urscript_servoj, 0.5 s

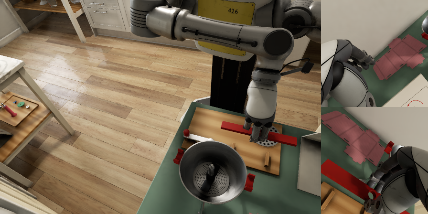R joints 111 6 -75 82 -110 83 -91, 473 275 154, 0 0 -100, 98 22 0, 19, tips 16 32 134, 25 67 135, 7 67 135, -11 47 60. L joints 7 90 39 122 94 -98 34, 449 504 338, 0 0 -100, -100 0 0, 104, tips 9 10 133, 25 -112 135, 6 -113 135, -11 -113 131. Torso joints 597. Base. Camera 860 300 676, -47 -46 -75, -57 81 -14
servoj([1.9363, 0.1023, -1.3141, 1.4263, -1.9276, 1.4572, -1.5886]) # right
rq_move(209) # right
set_thumb([0.016, 0.032, 0.134]) # right
set_index([0.025, 0.067, 0.135]) # right
set_middle([0.007, 0.067, 0.135]) # right
set_ring([-0.011, 0.047, 0.060]) # right
servoj([0.1247, 1.5728, 0.6884, 2.1358, 1.6407, -1.7172, 0.5995]) # left
rq_move(0) # left
set_thumb([0.009, 0.010, 0.133]) # left
set_index([0.025, -0.112, 0.135]) # left
set_middle([0.006, -0.113, 0.135]) # left
set_ring([-0.011, -0.113, 0.131]) # left
set_torso([0.597])
set_base([0.000, 0.000, 0.0000])

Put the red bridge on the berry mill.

servoj([1.9565, 0.2074, -1.2738, 1.2759, -1.8576, 1.4351, -1.8269]) # right
rq_move(245) # right
set_thumb([0.017, 0.053, 0.127]) # right
set_index([0.024, 0.055, 0.132]) # right
set_middle([0.006, 0.056, 0.130]) # right
servoj([0.1248, 1.5731, 0.6871, 2.1349, 1.6403, -1.7162, 0.5989]) # left
set_base([0.000, 0.000, 0.0003])
